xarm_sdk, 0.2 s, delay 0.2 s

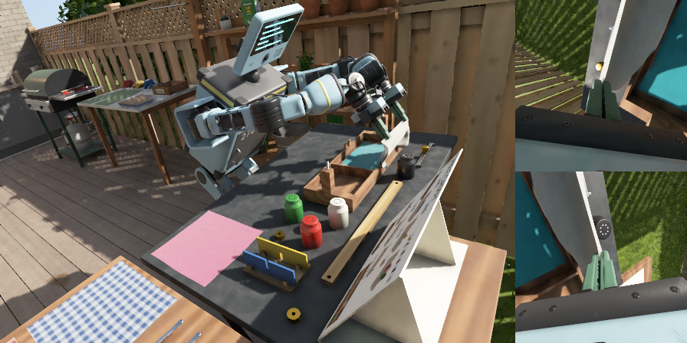R 679 19 953, 57 0 -82, 82 0 57, 2. L 679 194 950, 57 1 -82, -82 0 -57, 2. Base. Camera 1031 -992 1425, -61 64 -47, 77 62 -17
right.set_servo_cartesian([678.8, 18.8, 953.3, 145.1, -0.1, 90.4])
right.set_gripper_position(13)
left.set_servo_cartesian([679.3, 194.3, 950.1, -145.2, 0.3, -89.6])
left.set_gripper_position(15)
base.move(0.0, 0.0, 0.0)

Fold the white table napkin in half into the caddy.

right.set_servo_cartesian([654.1, 16.4, 934.7, 145.1, 0.0, 90.2])
right.set_gripper_position(9)
left.set_servo_cartesian([654.2, 193.1, 931.0, -145.2, 0.3, -89.5])
left.set_gripper_position(34)
